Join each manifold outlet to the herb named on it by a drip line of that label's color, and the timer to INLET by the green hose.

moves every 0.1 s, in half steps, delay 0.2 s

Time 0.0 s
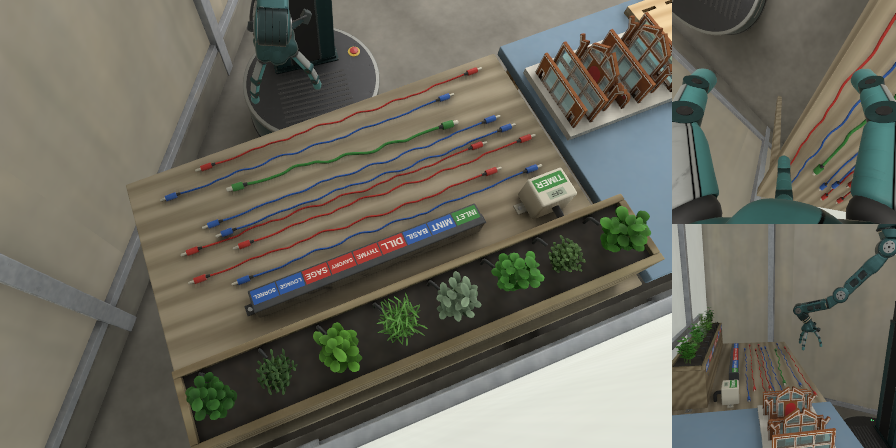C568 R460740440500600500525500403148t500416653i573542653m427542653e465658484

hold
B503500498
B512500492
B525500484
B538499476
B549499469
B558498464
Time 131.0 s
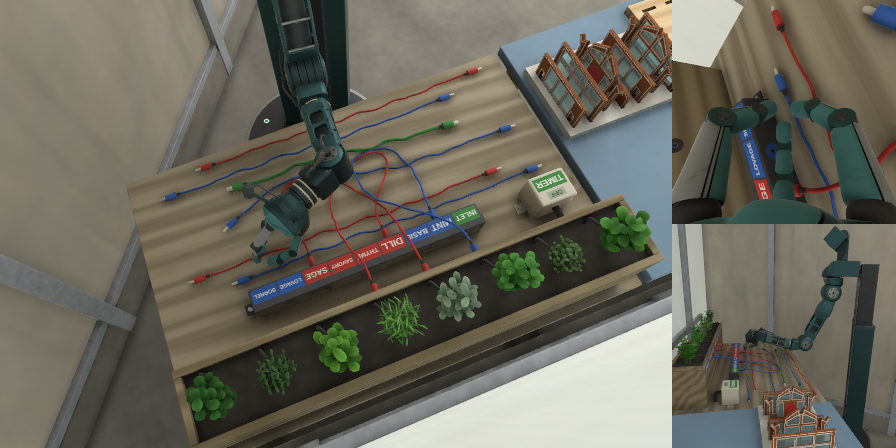C568 R454751334449570449549572550018t500482652i515509652m485509653e475733435

R467526467t500506498i492496496m508495496
R479516479498498499500t500499501i502501501m498501501
hold
hold
hold
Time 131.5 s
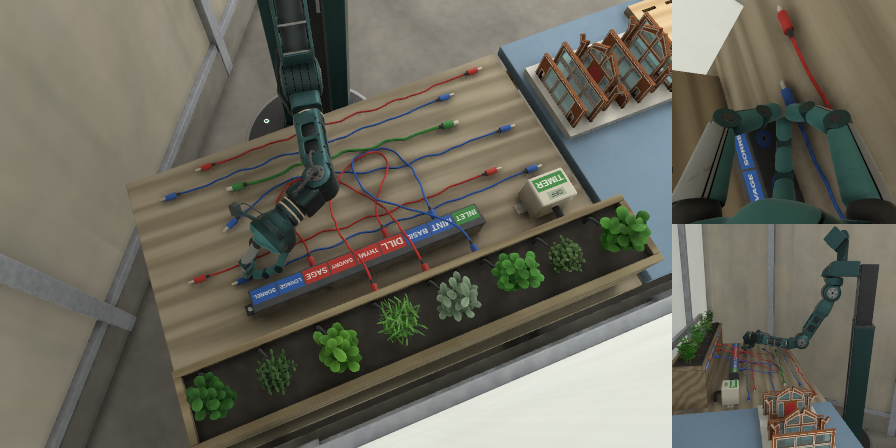C568 R447756327450570449549572550007t500487652i510506651m490506651e473730430

hold
hold
hold
R501500498
hold
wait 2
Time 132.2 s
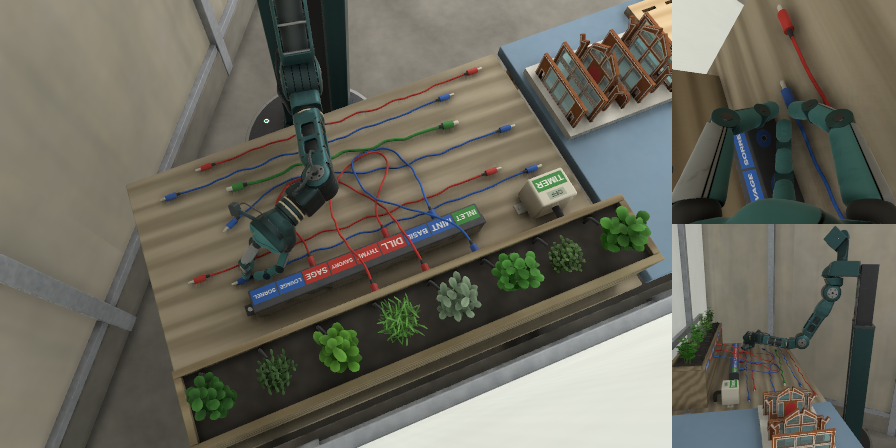C568 R447756327450569449549572550012t500485652i512507652m488507652e473731430

R495514496
R490526493
R490526493
R496518495
hold
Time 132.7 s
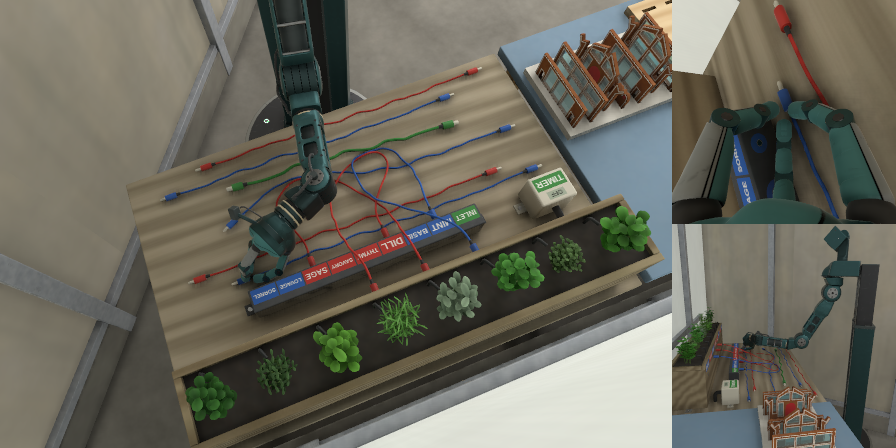C568 R446759326450569449549572550012t500485652i512507652m488507652e473730429

Ri501501501m499501501
hold
R500504500
Ri490494496m510494496
Ri483490492m517490492
hold
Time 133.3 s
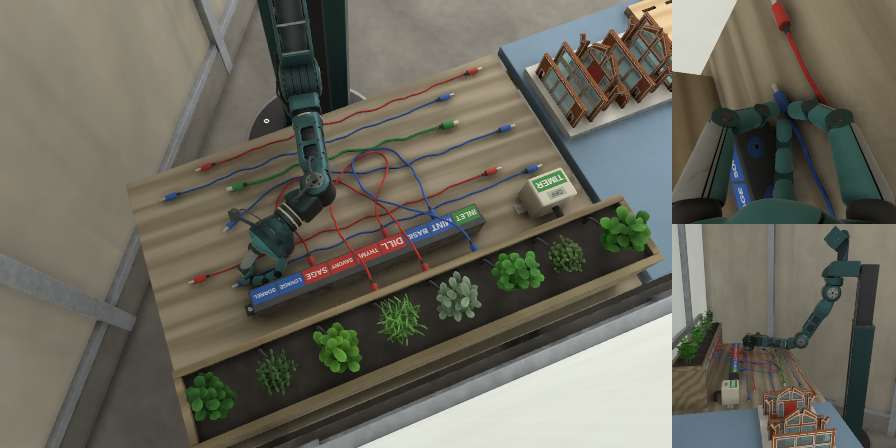C568 R446760325450569448549572549012t500485652i512507652m488507652e472730429

Ri488493494m513494494
Rm513494493
Ri488494493m513494493
Ri488494493m513494493
R500502500
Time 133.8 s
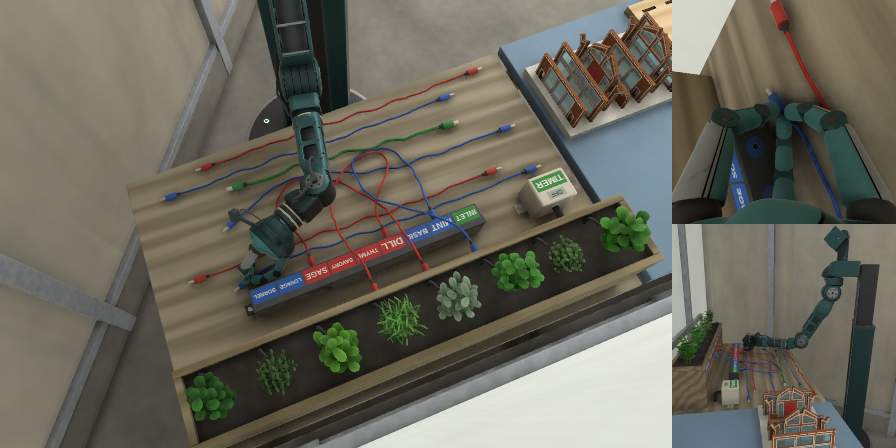C568 R446761325450569448549572550006t500485652i508505652m491505652e472730429

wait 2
R502486501
R503468502
R507446508
R510438510
R508456509
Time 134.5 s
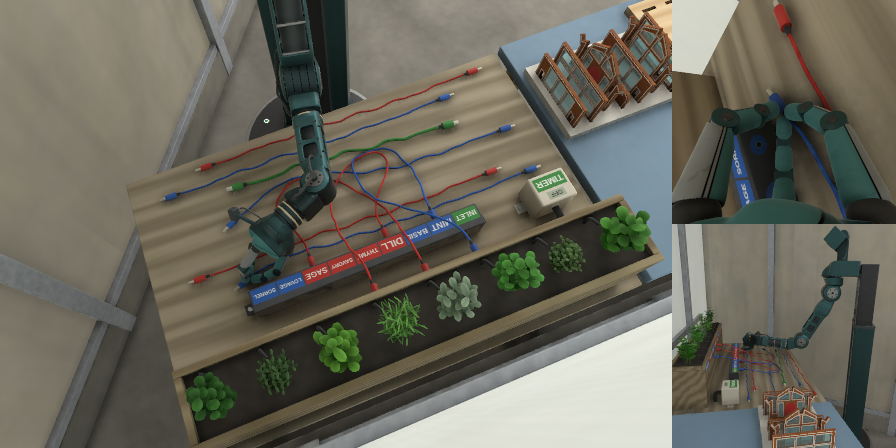C568 R446758326450570449549572550006t500485652i508505652m491505652e473730429

R503482502
hold
hold
hold
R504500511488486506500
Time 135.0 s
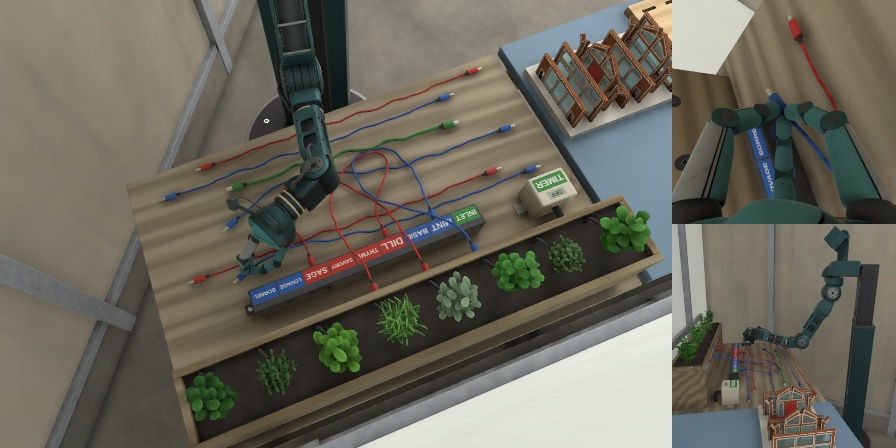C568 R447750327450570449549572550006t500485652i508505652m491505652e473730430

R510502520477470510500
R511506528473460512500
R509502524474458511500
R510504523480456510500
R510504520486452509500
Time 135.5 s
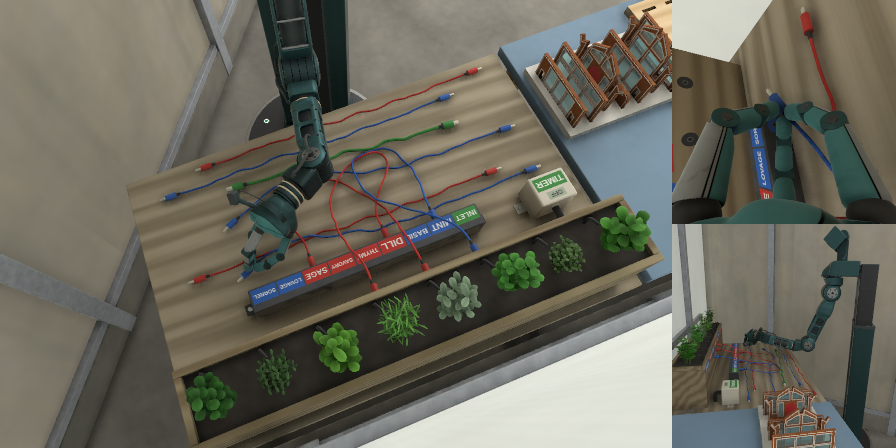C568 R449750330456560433536580547006t500485652i508505652m491505652e470736442

R510504520494450508500
R508504519498452506500
R509500514499458504500
R509502512502464504500
R508500509505468504500
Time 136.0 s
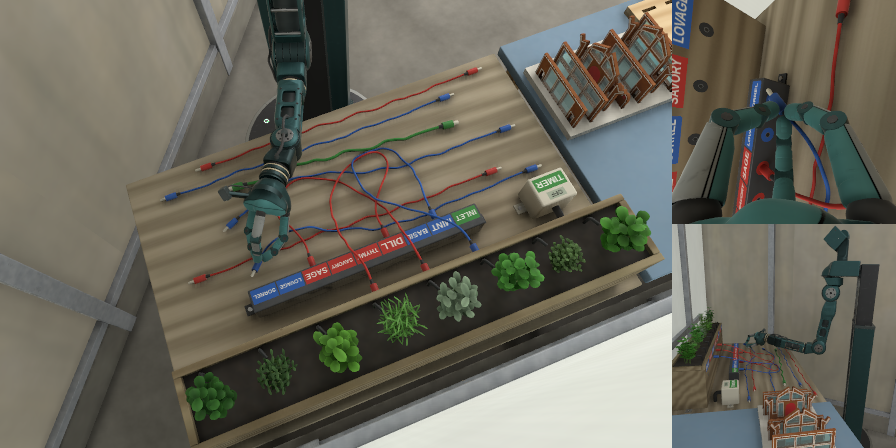C568 R452750334484550415511587548006t500485652i508505652m491505652e465740458

R508500509506468502500
R510500507509464502500
R512502507512460504500
R515504507518460506500
R518508503525460507500
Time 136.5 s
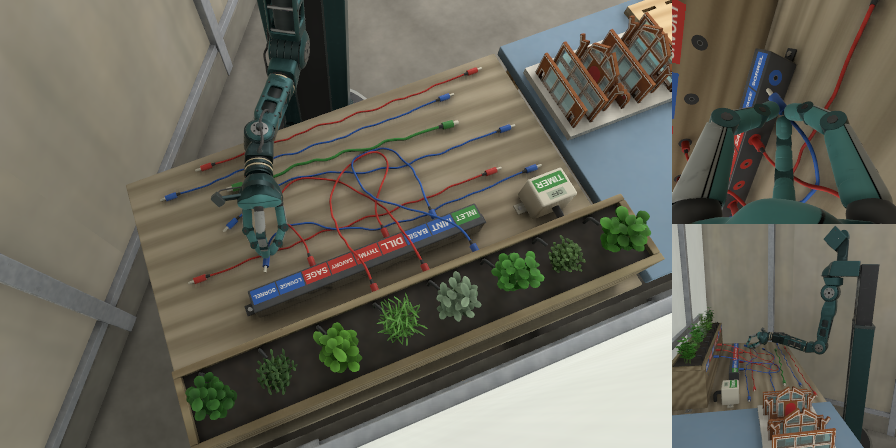C568 R455751337509553416493585553006t500485652i508505652m491505652e463740459

R519510495525468504500
R521512489520476503500
R514510491513486503500
hold
R500498500500500500500
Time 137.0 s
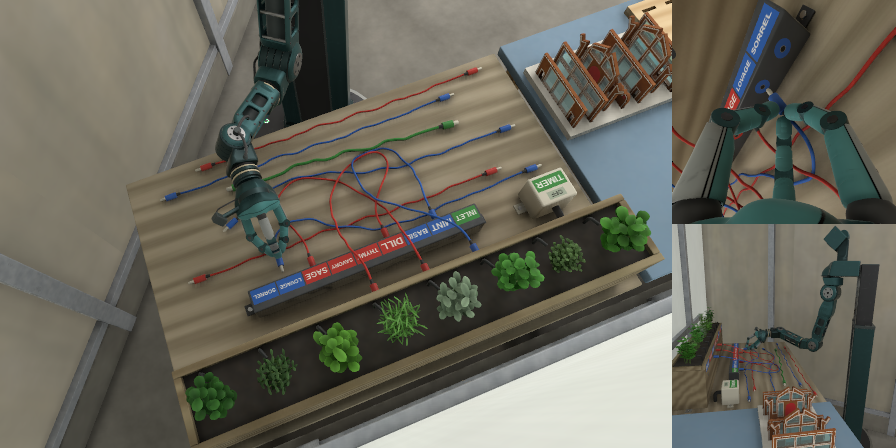C568 R460753337530568433472574562006t500485652i508505652m491505652e459738449

R502498501
hold
R501500498
R503500492500498500500
R505500486500496500500
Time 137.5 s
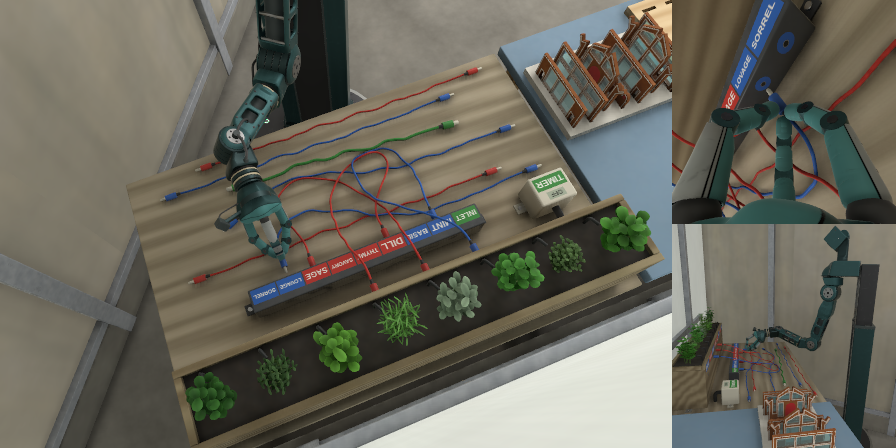C568 R461754337531569435471572563006t500485652i508505652m491505652e458737448

R508500483
R508500483
R507498485
R504498485
R504498488
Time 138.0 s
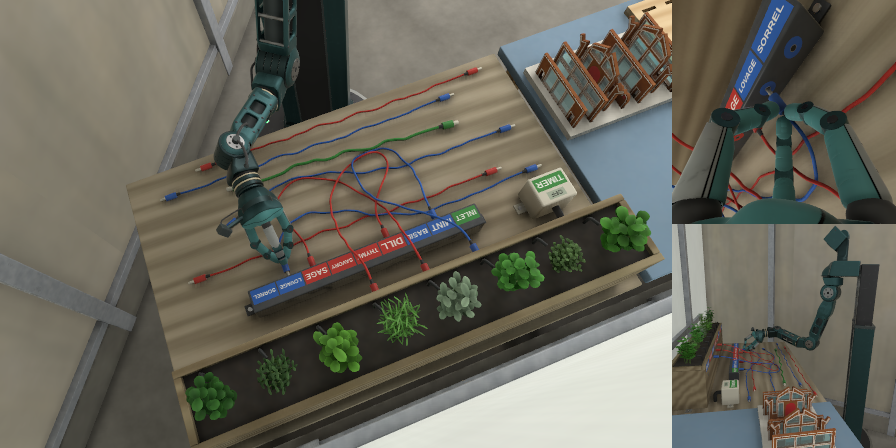C568 R462754334532569435469572562007t500485652i508505652m491505652e458736445

hold
R504502495
hold
R504500495
R507500488
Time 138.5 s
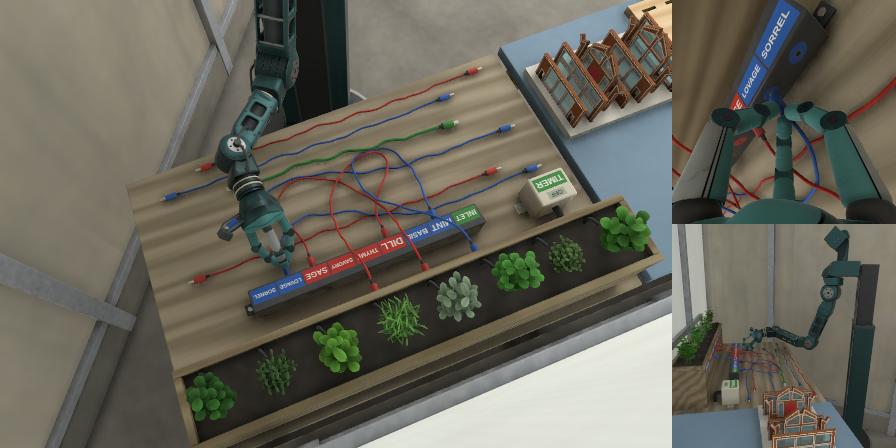C568 R463754332532570436469572562007t500485652i508505652m491505652e458736443

R511500478
R514500475
R514498475
R514500478
R514498478
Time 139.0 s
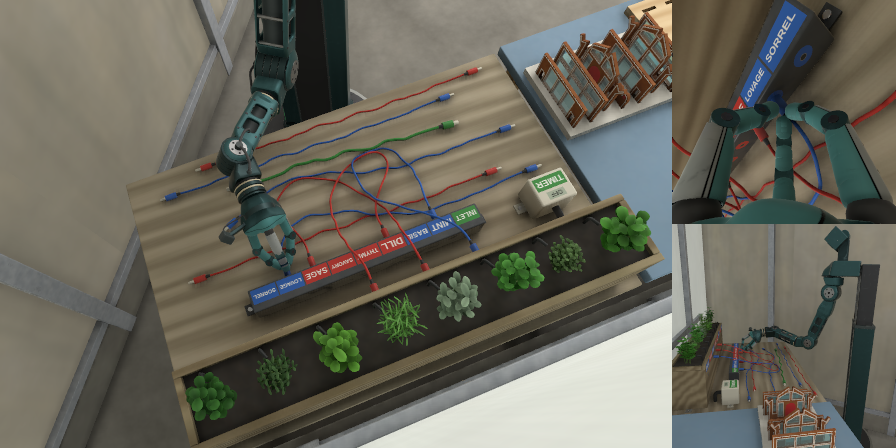C568 R464754330532570436470572563007t500485652i510506652m492504652e458735441

R515500477
R513500480
R507500490
R501500498
R500500503
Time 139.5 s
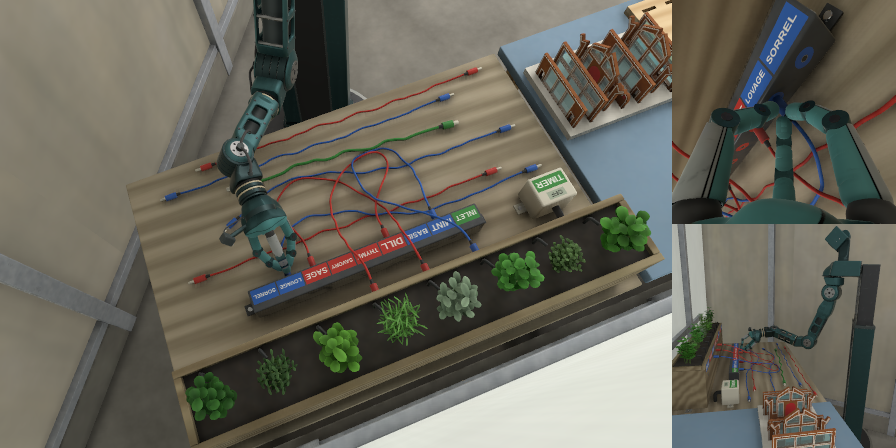C568 R464754330531570436470571563007t500485652i510506652m492505652e458735440

R498500506
R496500505
hold
hold
hold
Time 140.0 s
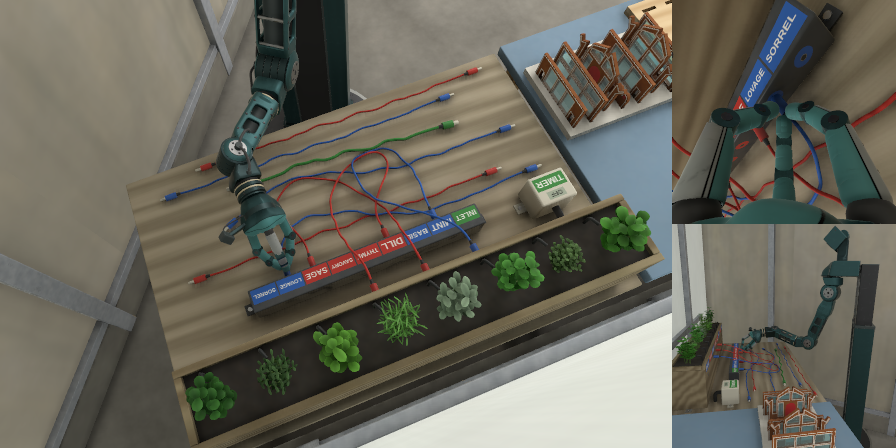C568 R464754331532569435469572562006t500485652i509505652m493504652e458735442

R501500496t500498500i506504500m491505501
R504500491i508504500m489506501
R502496494i508505500m488507501
R499490504i507504500m494504501
R493476520494504501500i501500500m500500501
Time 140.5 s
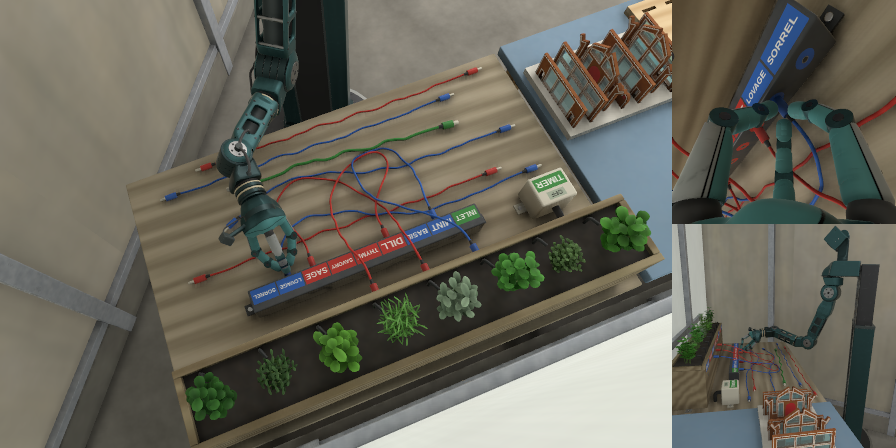C568 R464753330532569435469572562016t500483652i514508652m486508652e458735441

R487468533488512499500i498499500m503499500
R486470537478526496500
R489476537471538495500
R490486536469548494500
R487490533472550494500
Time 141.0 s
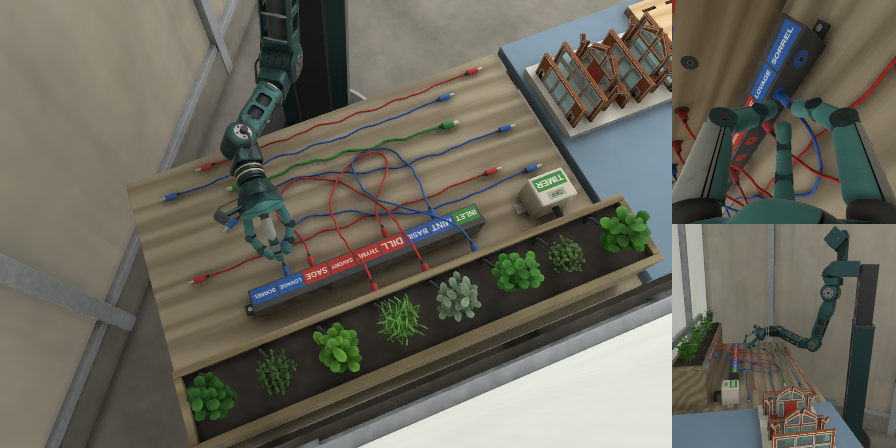C568 R461747336524562425478579558019t500483652i516509652m484509653e460738449

R487496527479548494500
R487498523486542495500
R489500517491536496500
R491502516492532497500
R490504513494534498500
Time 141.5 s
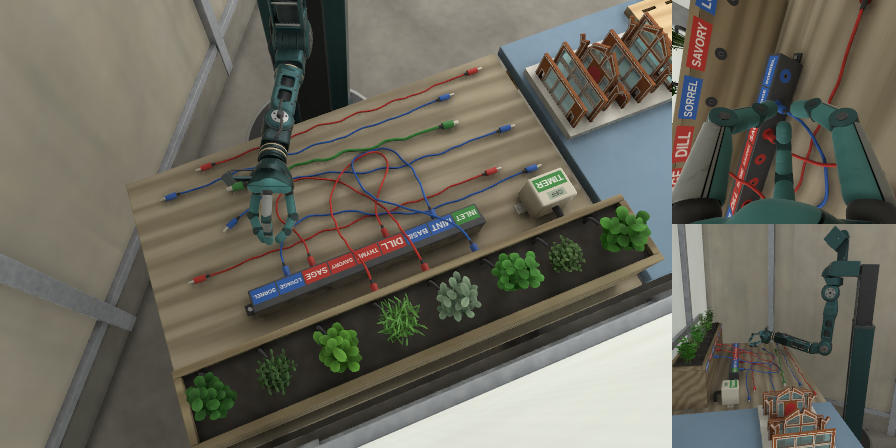C568 R457745343494545411503589545018t500483652i515509652m485509653e465740467

R489506514495538496500
R488506516498546493500
R485508519502554491500
R485508519507558488500
R485510519513558487500
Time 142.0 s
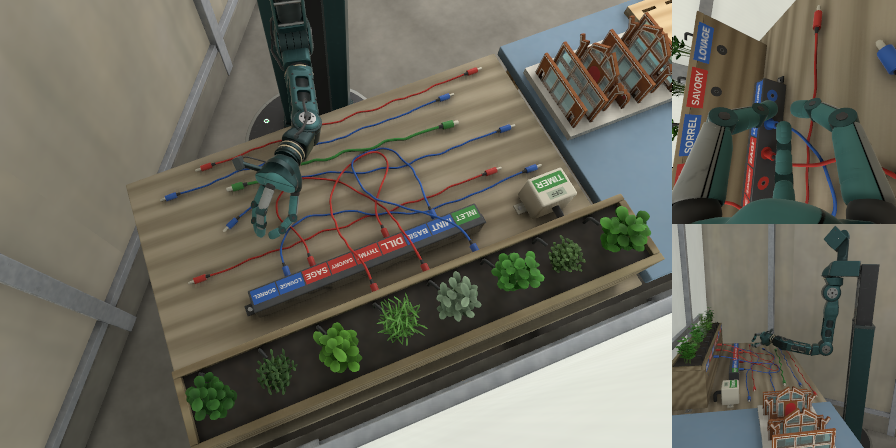C568 R454746347466543416521590537018t500483652i515509652m485509653e466740467

R485508516517556485500
R485506516519554482500
R485506516520554480500
R484508518522552481500
R481508521521542486500
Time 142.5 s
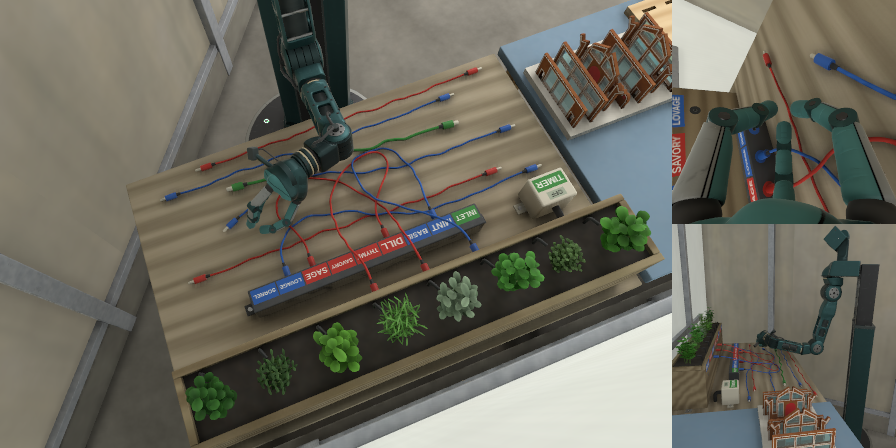C568 R450748352438558447549581531018t500483652i515509652m485509653e472738452

R480508523517530488500
R487506517510516493500
hold
R499500502
hold
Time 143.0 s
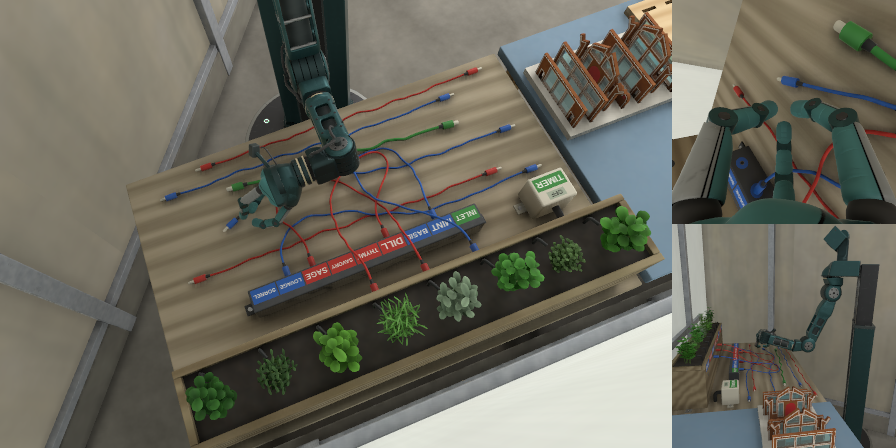C568 R446751357433570474565572526018t500483652i515509652m485509653e476734439

hold
hold
R489506504500488500500m501499500
R480510510500476500500t500508496i490494495m511494494
R475514513500470500500t500502500i499499500m502499500
R476512515500470500500t500505498i493496497m507496497
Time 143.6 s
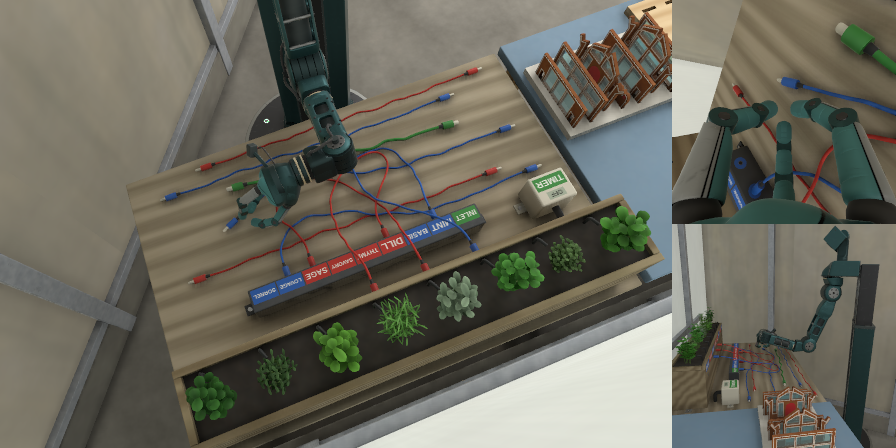C568 R444752358435570471563572529017t500483652i515509652m485508652e475735440

R477512513499470502500t500513493i484491489m517490489
R476512512499468502500t500501500i498499500m502499500
R476512512500468500500t500507497i491495495m509495495
R477512513498472499500t500494503i505503504m495503503
R486508509498482499500t500495503i506503504m494504503
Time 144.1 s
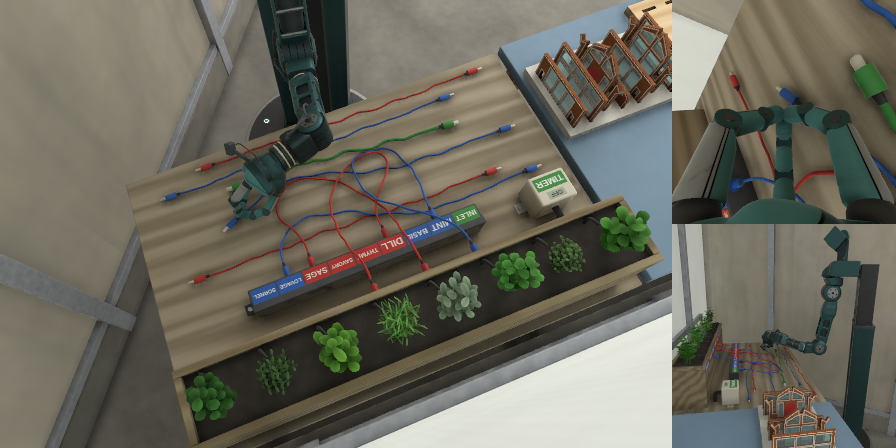C568 R438755360445570454553572545000t500490650i507504649m493504649e468740457

hold
hold
R501500498i501501500
R500502497
R495512494
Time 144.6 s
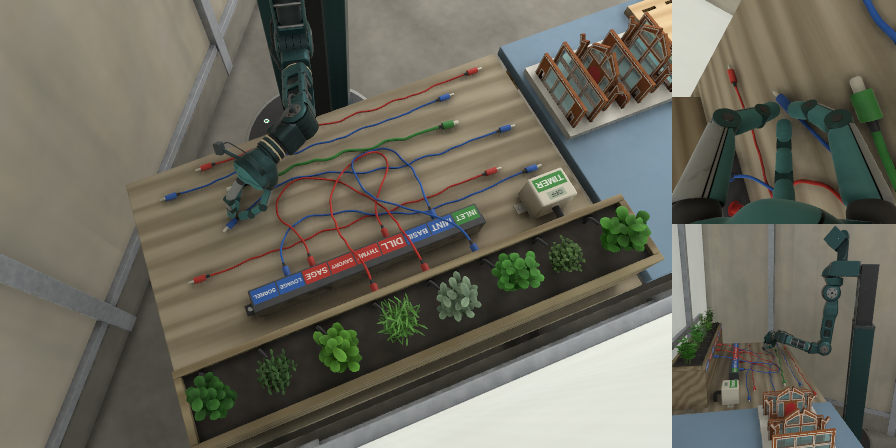C568 R436756362451570448548572550012t500486653i512507653m488507652e466740465

R490524490
R493526492
R498518496
R500510500
hold
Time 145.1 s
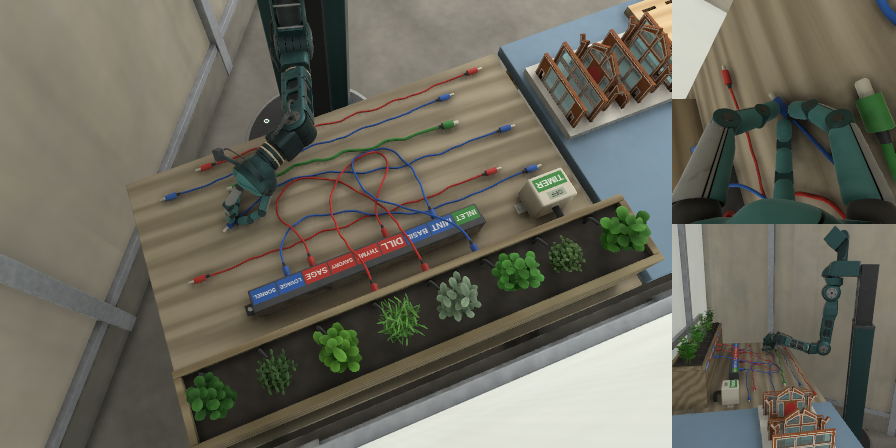C568 R435760360451570448548572550012t500485653i513507652m488507652e466740464

hold
R499504502502500501500i490494497m510494497
Ri483490492m517490492
Ri485491493m515491493
R500502500i487493493m513493493
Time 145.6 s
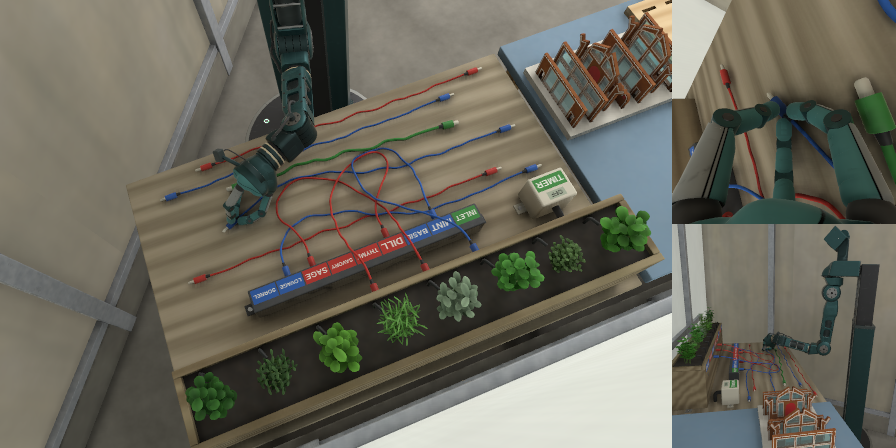C568 R435761360450569448548572550008t500485653i510505652m490506652e466740464

Ri487494493m513494493
Rm512494493
Rm512494493
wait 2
R500486500
R503468502
R508446506
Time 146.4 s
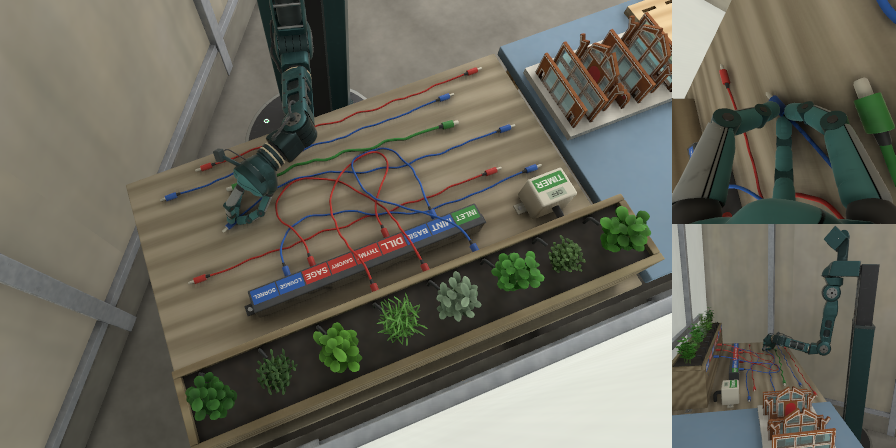C568 R435761360450569448548572550006t500485653i509505652m491505652e466740464

R512438511
R508456509
R502482504
R500498500
hold
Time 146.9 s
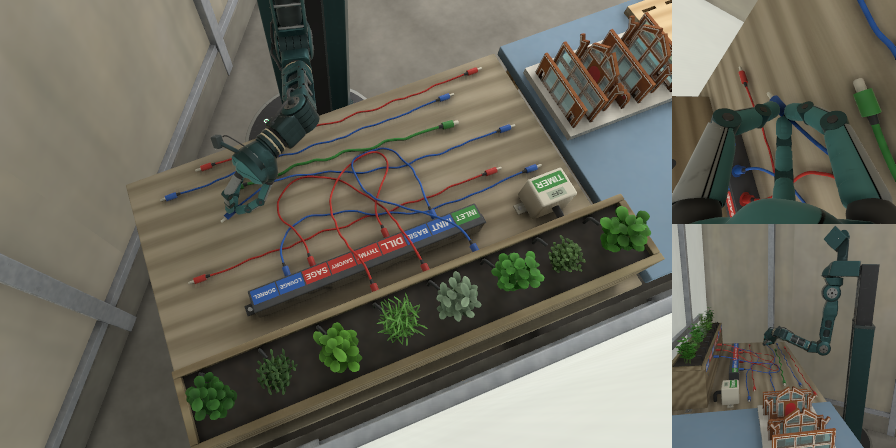C568 R437750362450570448548572551006t500485653i509505652m491505652e466740464

R501496498497498500500
R510474493482492507500
R521452483466486512500
R530444477461478515500
R533448473461472518500
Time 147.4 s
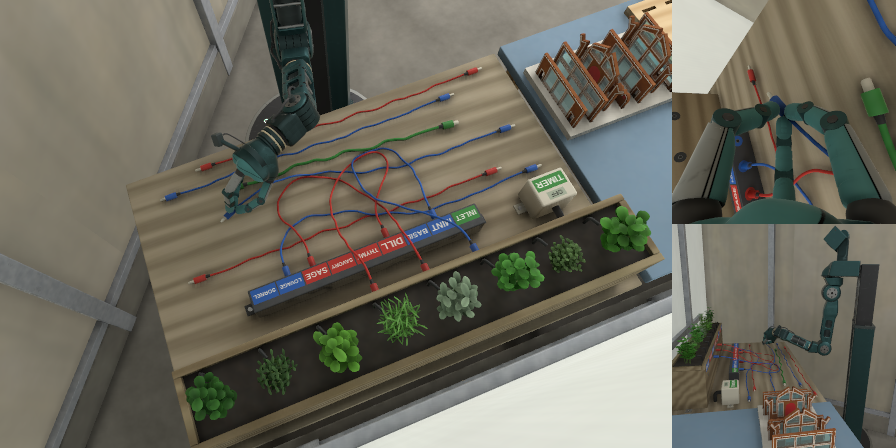C568 R438746361450564441544577546006t500485653i509505652m491505652e466740465

R537458465465468519500
R542468459471462518500
R548478451481456515500
R551486446490452513500
R551490443500452510500
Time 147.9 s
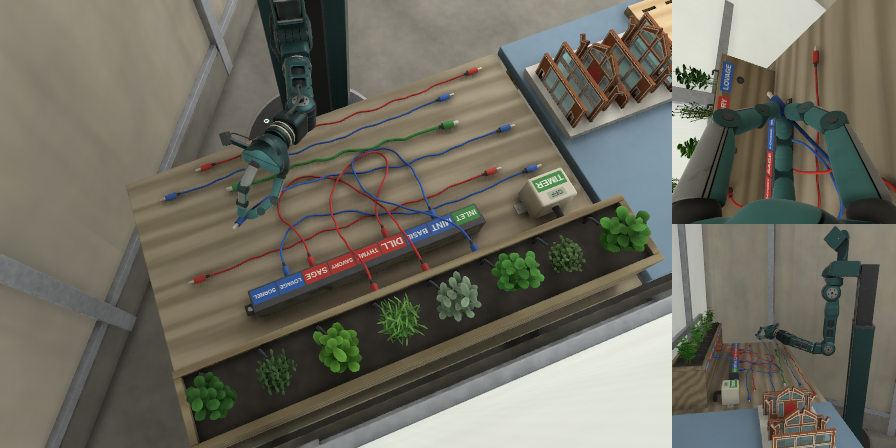C568 R447734353461537416523592530006t500485653i509505652m491505652e466741471

R548490444506454509500
R546492447510458507500
R543492450511462508500
R547488448512462507500
R551488443514460508500
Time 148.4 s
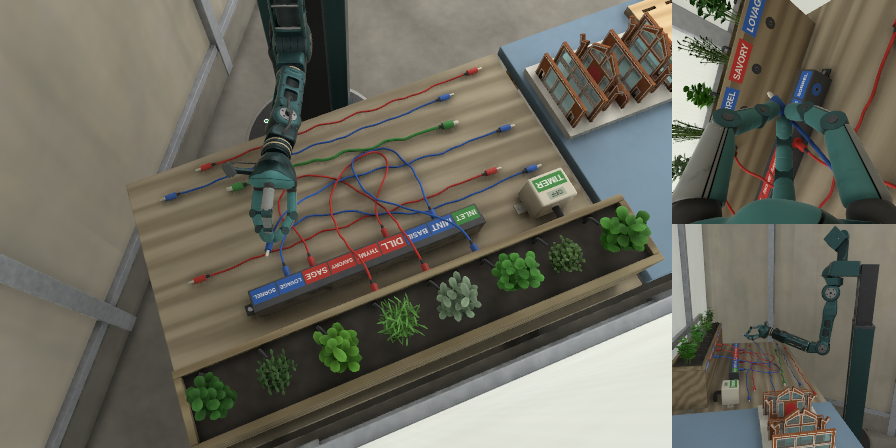C568 R460732338493535407502594535006t500485653i509505652m491505652e466740463

R554490436522460507500
R556492430531462509500
R550498428538472506500
R544506436538482504500
R536508447529490502500
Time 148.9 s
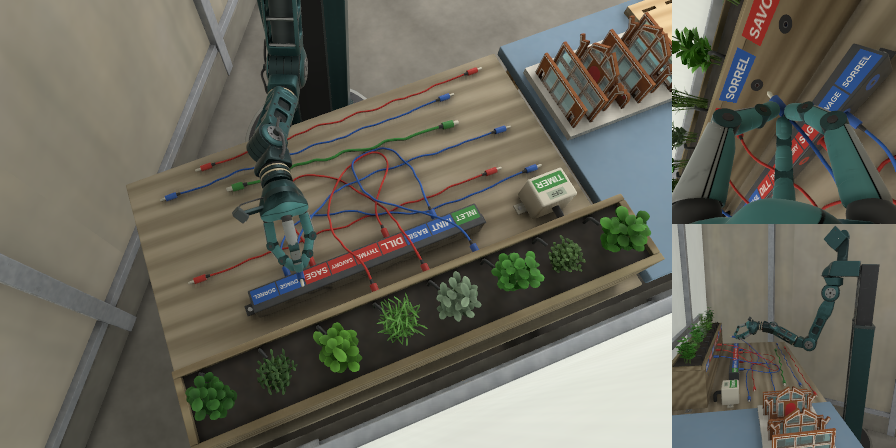C568 R475730321522554419479584550006t500485653i509505652m491505652e464736442

R529506459517494501500
R515504477508498499500
R506502492503500500500
hold
hold
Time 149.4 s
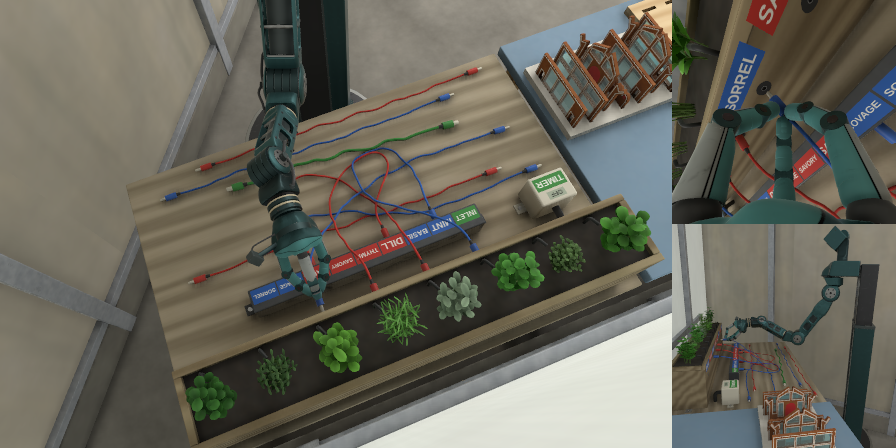C568 R483732311527568432475573563006t500485653i509505652m491505652e464727424

R501498496502498501500
R504498488504496501500
R505498484
R507500485502498501500
R507500485
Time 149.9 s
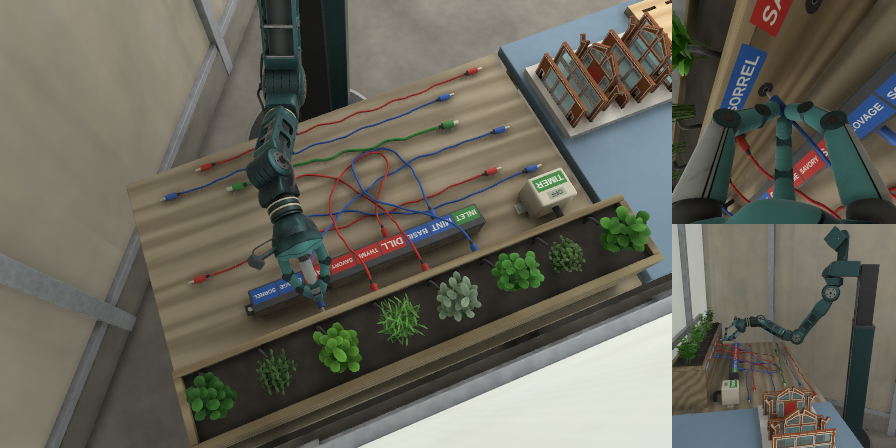C568 R483732310527570434473572564006t500485653i509505652m491505652e464726422

R507500485
hold
hold
R505500494
hold
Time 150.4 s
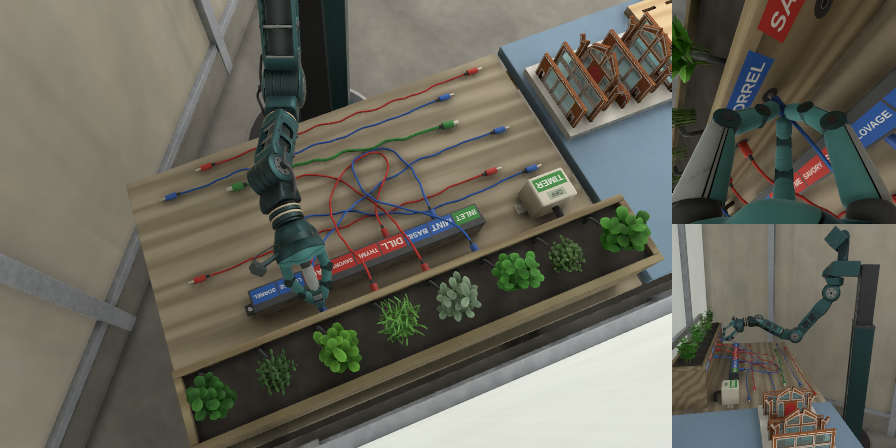C568 R484732307527570434473571565006t500485653i509505652m491505652e465724419

R505500494
R507500488
R512500481
R514502478
R513500480
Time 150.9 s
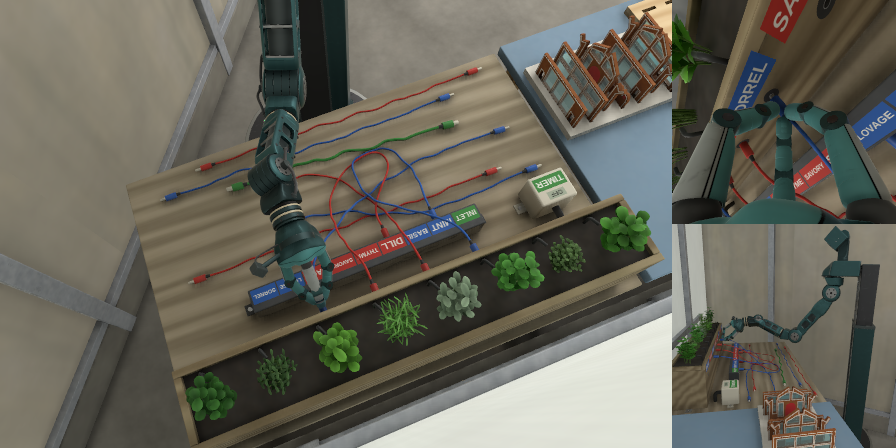C568 R484732307527570434473571565006t500485653i509505652m491505652e465724419

R514500475
R516502472
R517502475
R515502477
R510504487
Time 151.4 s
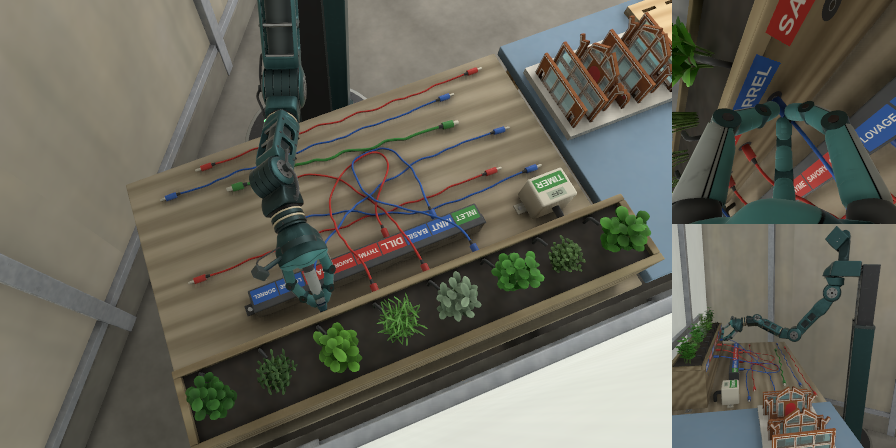C568 R485732306527571435473571565007t500485653i509505652m491505652e465722417

R502504497
R500504500
R499502502
R497502500
hold
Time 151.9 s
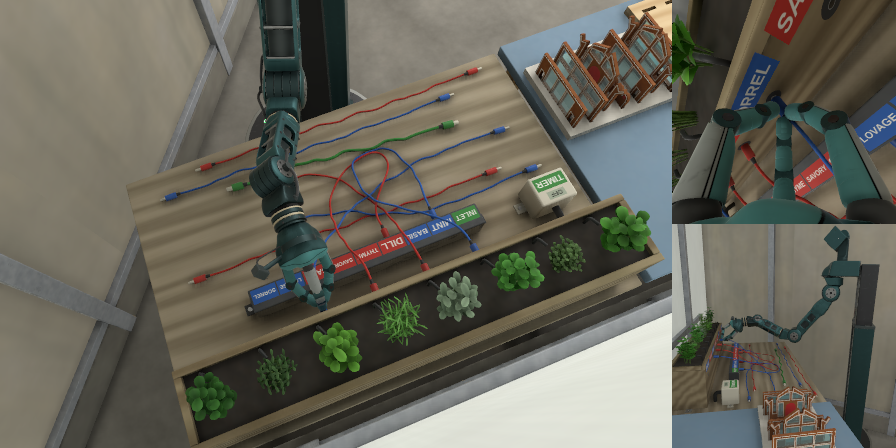C568 R485732306527570434473571565006t500485653i509505652m491505652e465723418

hold
hold
R504502495
R506504492
R508502486
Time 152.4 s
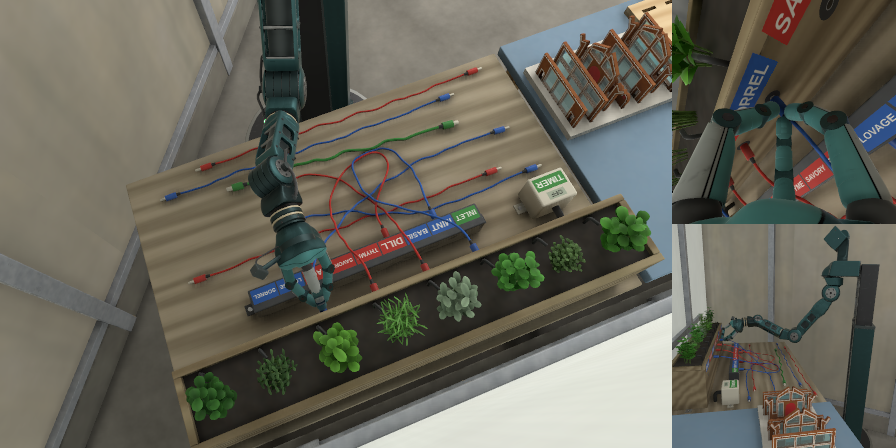C568 R485732306527570434473571564006t500485653i509505652m491505652e465724419

R511504483
R511502483
R512502484
hold
hold
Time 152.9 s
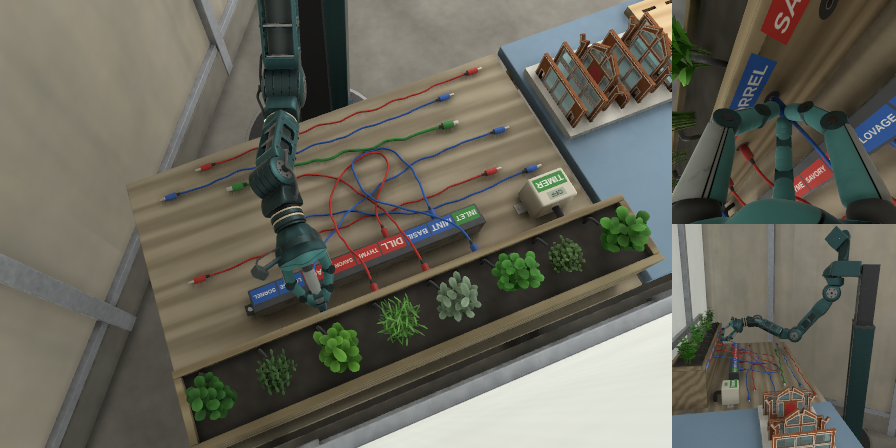C568 R485732306527570434473571565006t500485653i509505652m491505652e465723418

R515502477
R519502472
R519500472
hold
hold
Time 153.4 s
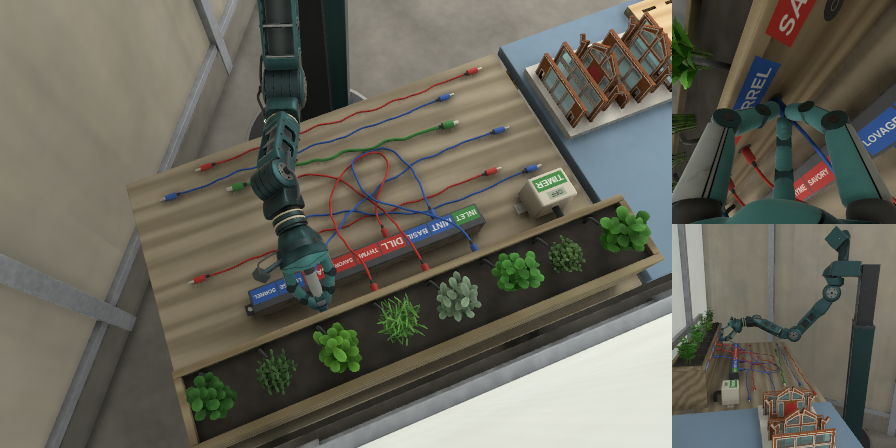C568 R485732305527571434473571565007t500485653i509505652m491505651e466722417

R511500486
R508498493
R504498498
R500498503
R496498505
